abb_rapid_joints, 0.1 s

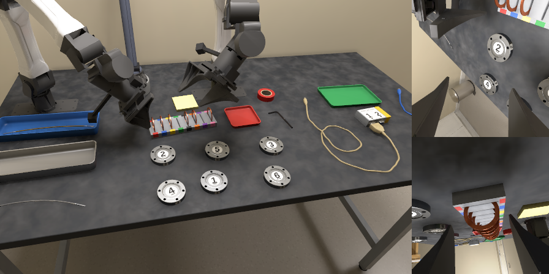R joints 51 4 123 20 60 -38, 248 26 876, -8 69 -72, -99 -13 -1, 66. L joints 5 -14 118 49 51 23, 308 157 987, 30 -66 -69, -2 72 -69, 72. Camera 908 60 1393, -72 17 -67, 20 98 4
T_ROB_R: MoveAbsJ [50.5,3.7,122.9,19.7,59.9,-37.9], vmax, fine, tool0;
T_ROB_R: g_MoveTo 66.0;
T_ROB_L: MoveAbsJ [5.0,-14.2,118.3,48.9,50.9,22.9], vmax, fine, tool0;
T_ROB_L: g_MoveTo 72.0;

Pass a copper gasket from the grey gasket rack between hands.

T_ROB_R: MoveAbsJ [52.0,6.9,123.2,15.6,60.7,-36.0], vmax, fine, tool0;
